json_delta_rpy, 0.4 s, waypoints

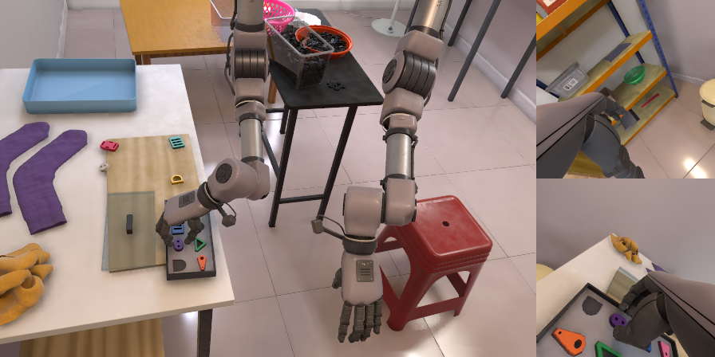R 404 -358 45, 1 -7 -100, 5 -100 7, 24, tips 15 27 125, 22 65 126, 5 66 125, -11 41 61, -27 39 55. L 622 -23 104, 0 0 -100, -100 0 0, 96, tips 15 12 123, 26 -105 124, 5 -106 125, -16 -106 122, -40 -102 103. Base. Camera 1082 -308 916, -71 14 -69, 8 99 12

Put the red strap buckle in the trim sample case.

{"right": {"position": {"x": -130.9, "y": -80.2, "z": 20.2}, "rotation": {"roll": 1.8, "pitch": 0.0, "yaw": -6.6}, "grip": 0.56, "thumb": {"thumb_x": 0.0, "thumb_y": -14.9, "thumb_z": 0.0}, "index": {"index_x": 1.6, "index_y": 16.3, "index_z": 0.0}, "middle": {"middle_x": 0.0, "middle_y": 15.5, "middle_z": 0.0}, "ring": {"ring_x": 0.0, "ring_y": -1.0, "ring_z": 3.6}, "little": {"little_x": 0.1, "little_y": -1.3, "little_z": 4.1}}, "left": {"position": {"x": -0.2, "y": 0.2, "z": -0.3}}, "base": {"forward": -0.1, "left": -0.1, "turn_left": 0.0}}
